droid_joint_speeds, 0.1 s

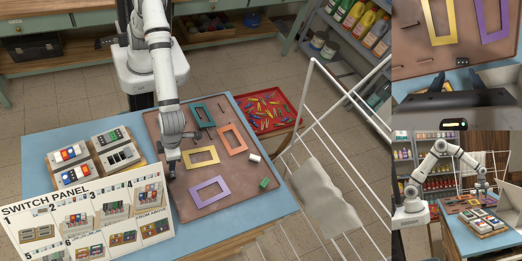R joints 4 34 96 0 50 -88, 621 -40 953, 0 0 -100, 99 -10 0, 58. Torso joints 505. Base. Camera 1052 -190 1779, -51 28 -81, 35 93 10

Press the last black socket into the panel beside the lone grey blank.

[0.00, 0.21, -0.08, 0.04, -0.19, 0.06, 0.48, 0.000, 0.000, 0.000, 0.00]
